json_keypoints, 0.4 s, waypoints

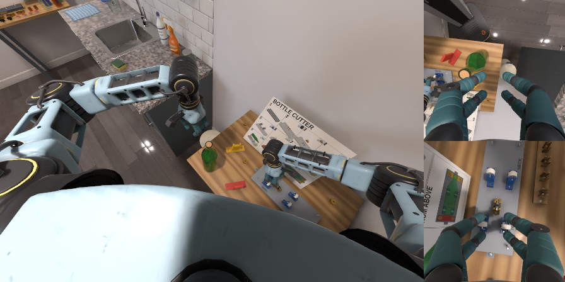R 328 -260 98, -21 -39 -90, -89 46 0, 30, tips 19 -23 131, 19 23 131, -19 23 131, -19 -23 131. L 377 138 353, 1 0 -100, 51 86 1, 26, tips 18 21 131, 19 -21 131, -19 -21 131, -19 20 131. Base. Camera 115 13 803, 43 10 -90, 22 -98 0
{"right": {"points": [353.0, -213.0, 205.3, 350.2, -271.8, 97.8, 305.8, -248.6, 97.9], "thumb": [18.6, -23.1, 131.5], "index": [18.6, 23.3, 131.3], "middle": [-18.6, 23.3, 130.9], "ring": [-18.6, -23.2, 130.6]}, "left": {"points": [376.7, 137.2, 473.4, 389.0, 157.5, 353.6, 365.9, 118.1, 353.2], "thumb": [18.3, 20.8, 131.4], "index": [18.6, -21.0, 131.3], "middle": [-18.6, -20.7, 131.0], "ring": [-18.6, 20.4, 131.0]}, "base": [0.0, 0.0, 0.000]}

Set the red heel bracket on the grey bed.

{"right": {"points": [275.2, -129.7, 237.3, 300.8, -147.0, 118.6, 250.7, -151.0, 119.0], "index": [18.6, 22.6, 131.2], "middle": [-18.6, 23.5, 130.9], "ring": [-18.6, -22.5, 130.7]}, "left": {"points": [376.4, 137.5, 473.6, 388.8, 157.8, 353.7, 365.8, 118.5, 353.4], "thumb": [18.4, 20.7, 131.6], "index": [18.6, -21.3, 131.3], "middle": [-18.6, -21.6, 131.3], "ring": [-18.6, 20.8, 131.1]}, "base": [-0.1, 0.1, 0.000]}
